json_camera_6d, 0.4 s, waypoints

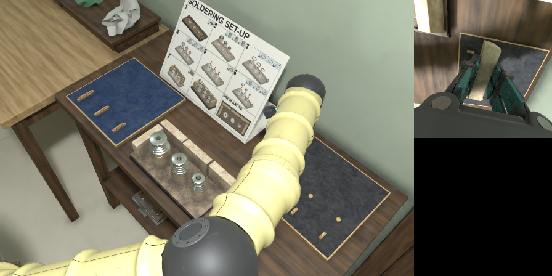R 207 46 1014, -1 60 80, 81 -46 36, 24. Camera 977, 0 -61 -79
{"arm": {"position": [0.207, 0.046, 1.014], "rotation": [-0.585, -0.648, 0.488, 0.811, -0.463, 0.358], "gripper": 0.024}}

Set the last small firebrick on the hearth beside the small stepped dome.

{"arm": {"position": [0.184, 0.038, 0.983], "rotation": [-0.362, -0.742, 0.565, 0.932, -0.285, 0.222], "gripper": 0.013}}
